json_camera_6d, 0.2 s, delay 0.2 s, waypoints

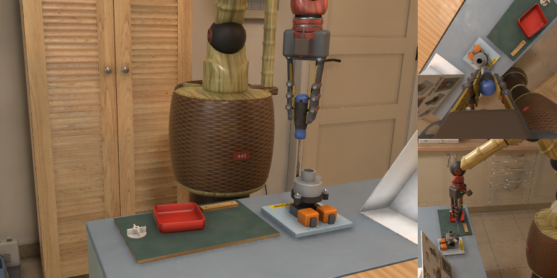R 207 -61 1021, -1 96 27, -92 -12 38, 30. Base. Camera 445, 2 -97 -26
{"arm": {"position": [0.207, -0.061, 1.021], "rotation": [-0.400, 0.242, -0.884, -0.916, -0.120, 0.382], "gripper": 0.030}, "base": [0.000, 0.000, 0.000]}

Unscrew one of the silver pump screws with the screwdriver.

{"arm": {"position": [0.205, -0.061, 1.024], "rotation": [-0.977, 0.047, -0.208, -0.213, -0.264, 0.941], "gripper": 0.021}, "base": [0.001, -0.001, 0.000]}
